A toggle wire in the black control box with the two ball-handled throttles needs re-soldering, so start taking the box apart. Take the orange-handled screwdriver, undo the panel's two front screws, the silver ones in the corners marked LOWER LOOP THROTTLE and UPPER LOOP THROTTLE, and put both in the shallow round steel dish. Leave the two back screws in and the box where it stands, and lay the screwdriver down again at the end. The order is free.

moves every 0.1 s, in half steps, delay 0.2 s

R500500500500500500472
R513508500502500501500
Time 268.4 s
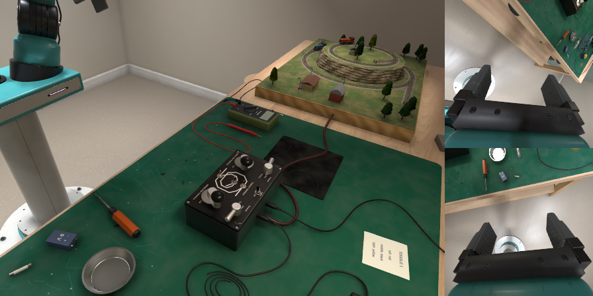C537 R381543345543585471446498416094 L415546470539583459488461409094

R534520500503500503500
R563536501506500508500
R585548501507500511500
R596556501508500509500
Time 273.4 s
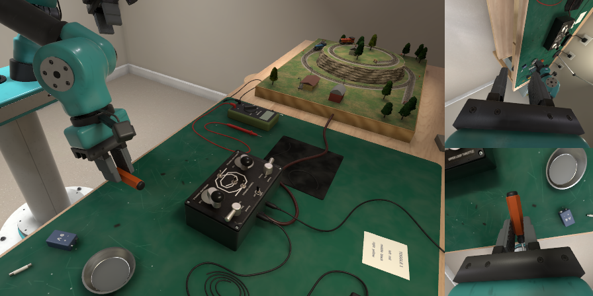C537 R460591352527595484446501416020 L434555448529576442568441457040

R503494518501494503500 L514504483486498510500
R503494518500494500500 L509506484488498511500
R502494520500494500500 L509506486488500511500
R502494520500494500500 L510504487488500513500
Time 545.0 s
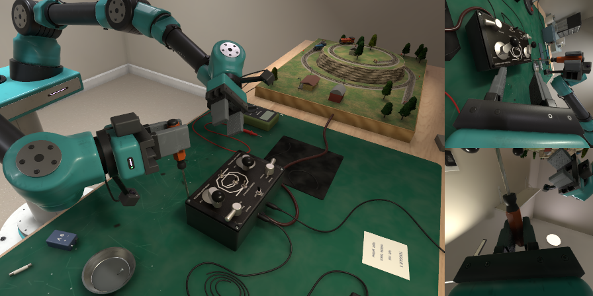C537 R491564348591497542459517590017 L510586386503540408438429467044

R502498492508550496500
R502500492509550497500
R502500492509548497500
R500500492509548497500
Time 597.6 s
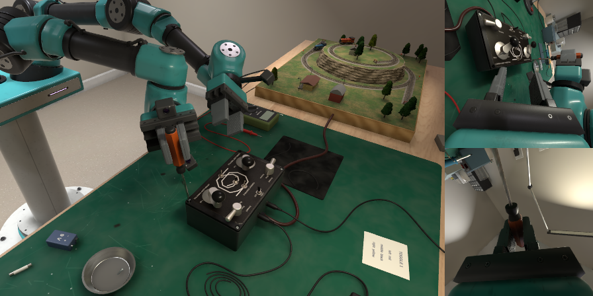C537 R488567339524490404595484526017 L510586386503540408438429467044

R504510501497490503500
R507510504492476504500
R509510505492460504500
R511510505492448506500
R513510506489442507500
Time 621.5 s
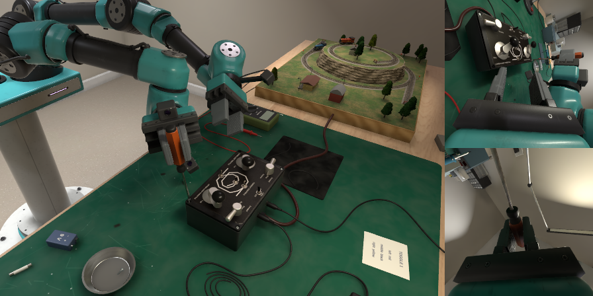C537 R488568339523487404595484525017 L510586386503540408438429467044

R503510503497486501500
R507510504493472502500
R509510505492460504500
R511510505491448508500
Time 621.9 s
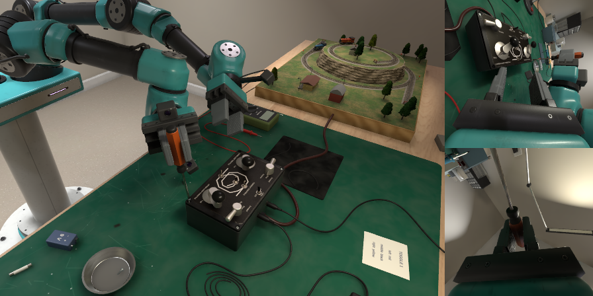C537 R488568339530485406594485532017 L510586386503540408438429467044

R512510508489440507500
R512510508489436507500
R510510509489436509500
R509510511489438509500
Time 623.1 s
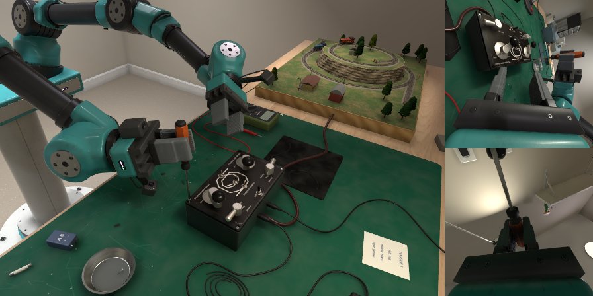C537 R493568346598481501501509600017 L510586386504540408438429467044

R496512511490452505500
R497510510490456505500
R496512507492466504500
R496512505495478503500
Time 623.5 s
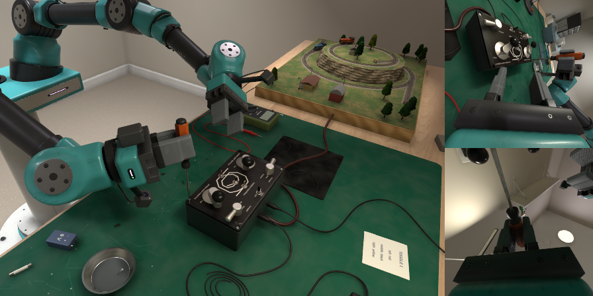C537 R493568348592486538464516592017 L510586386504540408438429467044

R497504503497488503500
R499492502
R500484500
R499488502
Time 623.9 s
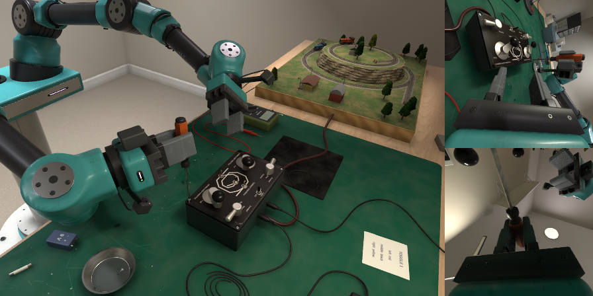C537 R492567349585489551451518586017 L510586386503540408438429467044

R497490501
R495486503
R495488503
hold
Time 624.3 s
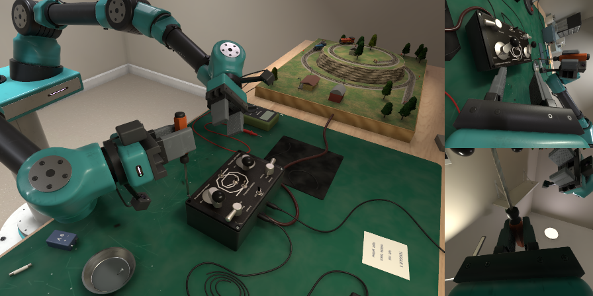C537 R492565349585490551451518586017 L510586386503540408438429467044

hold
R499498502 L497498501499500502488
R490492505502498501500 L486490506498496518500
R479484512 L474476511494492540500
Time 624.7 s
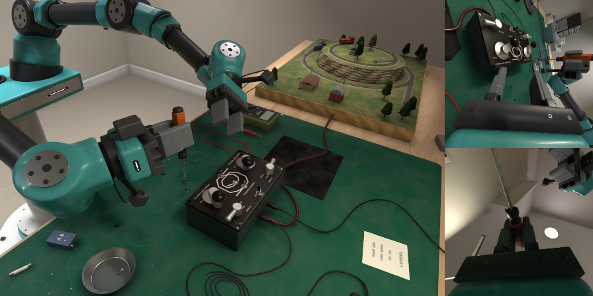C537 R491564350585490551451518585017 L510586386503540408438429467044

R467476525502498501500 L459460519491488564500
R462474541503498503500 L446452525489484582500
R464480556505498504500 L440444530487480588500
R473492567505496504500 L439446529489480591500
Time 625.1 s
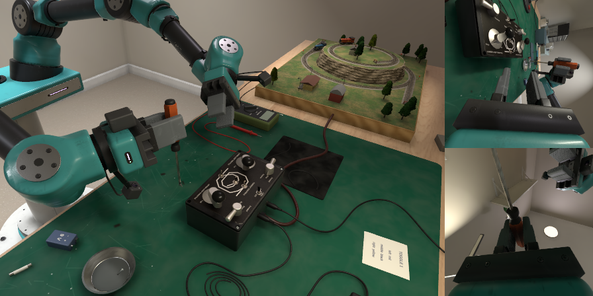C537 R486560354585489552450516585017 L503580389496534406471409469032

R480498571503496503500 L439444529489482589500
R481500574503496503500 L439444529489482591500
R481500574505496504500 L439442529489482591500
R482500572505496504500 L439442529489482589500
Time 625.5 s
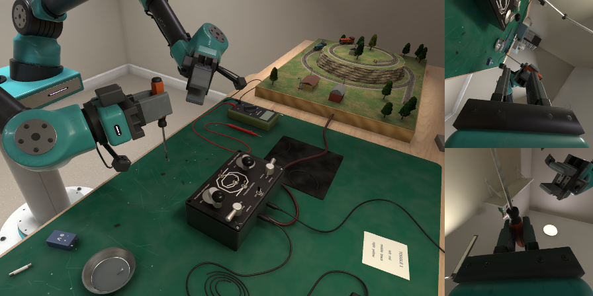C537 R479558370584489553448511585017 L487566396493516402549415482032

R486500558 L438440525487484588500
R491500541502498501500 L441442513486486586500
R493502521 L458456481485488575500
L478472451483490560500
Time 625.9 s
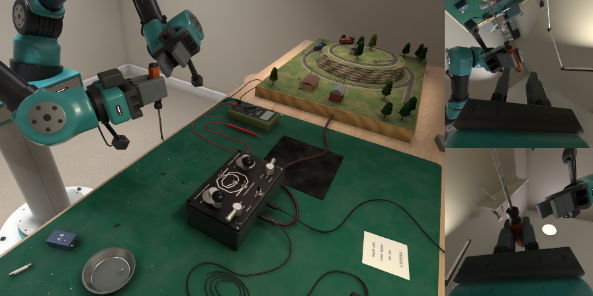C537 R476558382583489554446508584017 L475555401499504400590457498032

L490488445489496536500
L499494462495498511500
L502500480
hold
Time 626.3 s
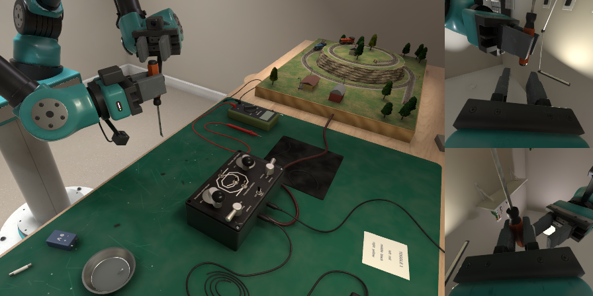C537 R475559384583489555446508584017 L471549391505494400600493506032

hold
hold
L508500488500500506497
L515500473498498512500
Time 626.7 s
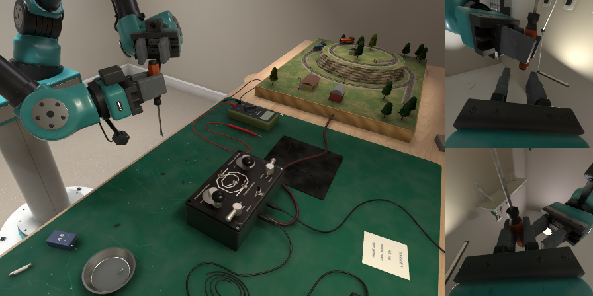C537 R475558384583489555446508584017 L471549391506493400600493506032

L511500464498498508500
L504498461
L502500467
L502500473
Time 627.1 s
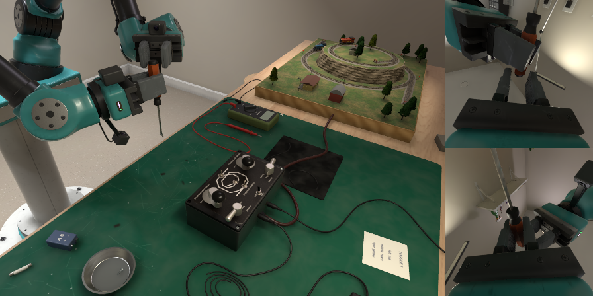C537 R475558384583489555446508584017 L474549382507493400600498507029

L501500484
L500500492500500500471
hold
L500500500
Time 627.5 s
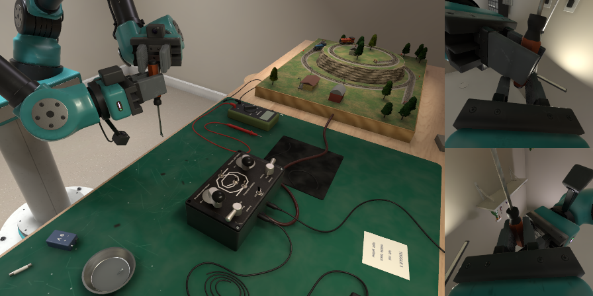C537 R475558384583489555446508584017 L474549379507492401600498507026

hold
hold
hold
R500500500500500500513
hold
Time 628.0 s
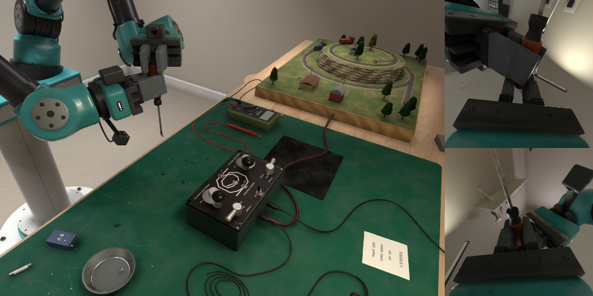C537 R475559384583489555446508584017 L474549379507493401600498507017

hold
hold
R493500496
R482500490
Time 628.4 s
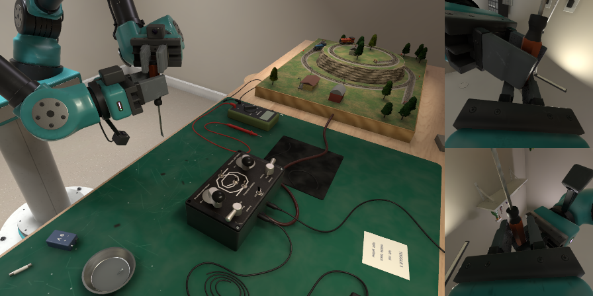C537 R475558384583489555446508584030 L474549379507493401600498507017

R471506480498500506500
R459516470493502515500
R461536469488502526500 L500494500
R476560478483502534500 L500482500
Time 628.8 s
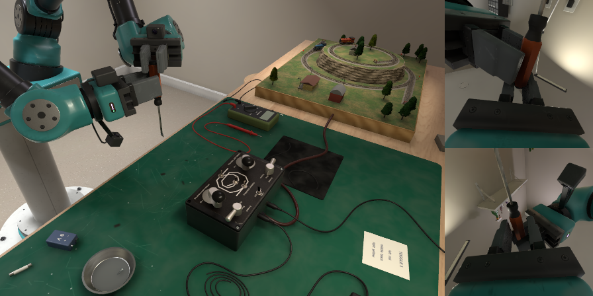C537 R471560381583493555446507584030 L474549379507493401600498507017

R493572487483502534500 L500468500
R507564498482502530500 L498454499
R516550503485500522500 L500454500
R519528508491500510500 L500462500
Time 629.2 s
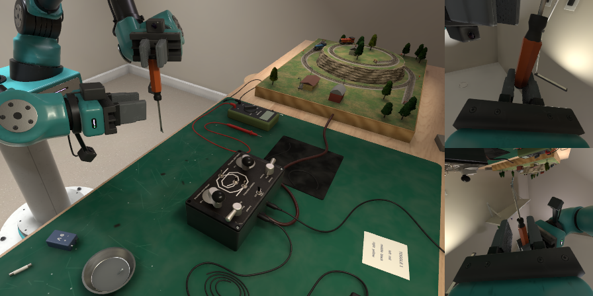C537 R467574377583522552446505584030 L474543379507493401600498507017

R514514509497500503500 L500478500
R506504506 L500490500
hold
hold
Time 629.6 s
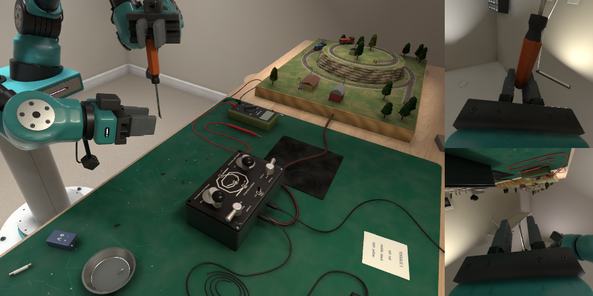C537 R470578378581528551446506584030 L474537379507493401600498507017

hold
R511502505500500500492
R520504508500500500488
R518504510
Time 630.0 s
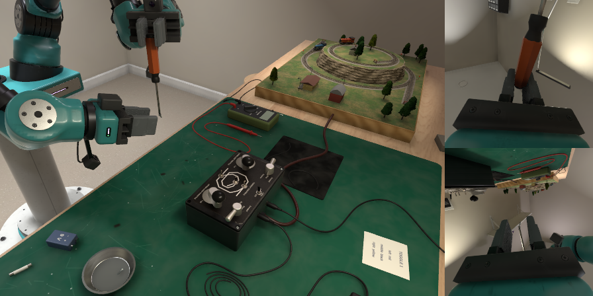C537 R471578378581528551446506584028 L474537379507493401600498507017

R511504505500500500481
hold
hold
hold
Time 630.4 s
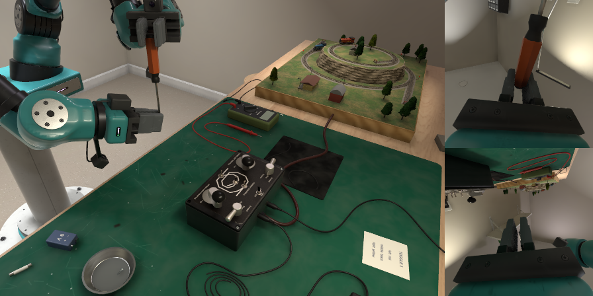C537 R474579380581528551445506584005 L474537379507493401600498507017

hold
hold
L499486502
R498500499 L499474502
R486500491 L499480502
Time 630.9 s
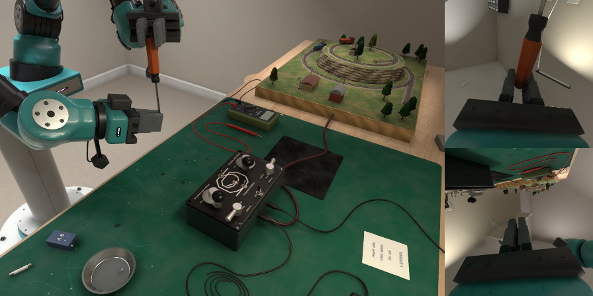C537 R474579380581528551446506584004 L474536379507492401600498507017

R471502478498502499500 L500494500
R462506453481514500500
R459510429461526505500
R469514417446530511500
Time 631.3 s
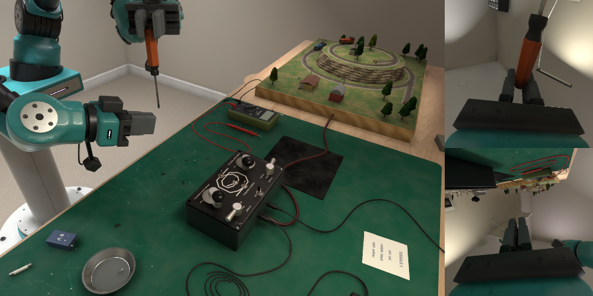C537 R467580372585532542452514586004 L474534380507492401600498507017

R482518411436530516500
R488518417440524517500 L504502501500500508500
R488514429451514516500 L510506503498502518500
R491512436457510516500 L515508505499506525500
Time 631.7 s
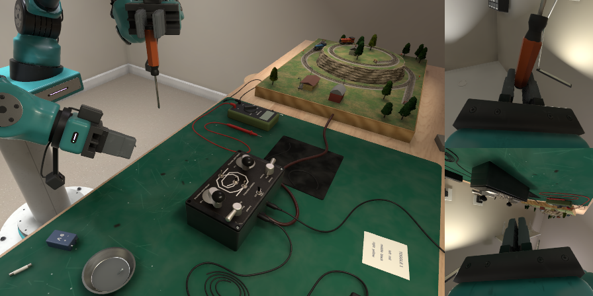C537 R463583354586551508465547581004 L474534380507492401600503507017

R491510434459510517500 L517512505499508531500
R488516423461514532500 L527530502498512552500
R484522409465520546500 L534550498501516571500
R486518418471516545500 L533556496501516570500
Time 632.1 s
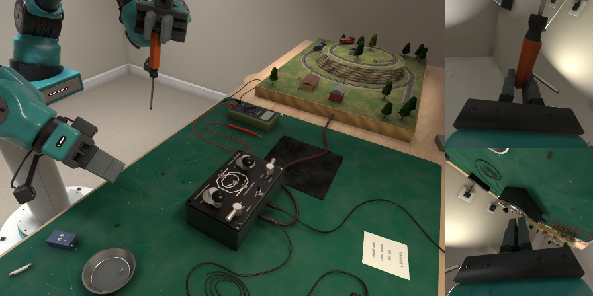C537 R460587338574565483460563567004 L480539380502492400594535499017

R492514439480506536500 L518550491504514554500
R497516455488500532500 L509546490505512544500
R497520457489498530500 L507546490504512541500
R500526460490494531500 L507556485507512546500
